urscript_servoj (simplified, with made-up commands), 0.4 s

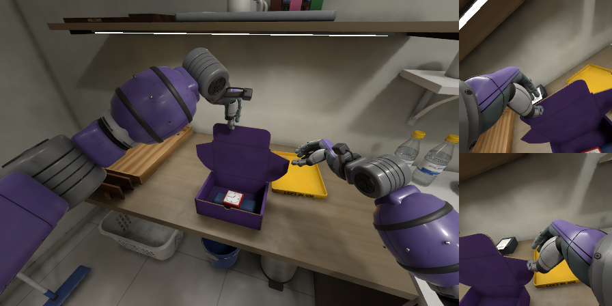R joints 28 39 -7 115 32 -55 70, 549 -228 205, 51 60 -62, 84 -52 18, 30, tips 15 24 124, 21 69 125, 4 69 125, -13 70 122. L joints 90 14 -61 79 43 -73 38, 617 -35 292, 23 -8 -97, -92 32 -24, 22, tips 15 -29 124, 21 -65 125, 4 -65 125, -12 -65 122. Torso joints 527. Base. Camera 106 -3 531, 82 -3 -57, -4 -100 0
right: servoj([0.4813, 0.6802, -0.1273, 2.0009, 0.5575, -0.9538, 1.2296])
right: rq_move(175)
right: set_thumb([0.015, 0.024, 0.124])
right: set_index([0.021, 0.069, 0.125])
right: set_middle([0.004, 0.069, 0.125])
right: set_ring([-0.013, 0.070, 0.122])
left: servoj([1.5709, 0.2457, -1.0691, 1.3855, 0.7429, -1.2725, 0.6670])
left: rq_move(198)
left: set_thumb([0.015, -0.029, 0.124])
left: set_index([0.021, -0.065, 0.125])
left: set_middle([0.004, -0.065, 0.125])
left: set_ring([-0.012, -0.065, 0.122])
set_torso([0.527])
set_base([0.000, 0.000, 0.0000])

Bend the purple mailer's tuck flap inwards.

right: set_middle([0.004, 0.070, 0.125])
left: servoj([1.5271, 0.2537, -1.0827, 1.4021, 0.7095, -1.2452, 0.6818])
left: rq_move(228)
left: set_thumb([0.015, -0.035, 0.124])
left: set_index([0.021, -0.059, 0.125])
left: set_middle([0.004, -0.059, 0.125])
left: set_ring([-0.012, -0.057, 0.122])
set_base([0.000, 0.000, -0.0001])
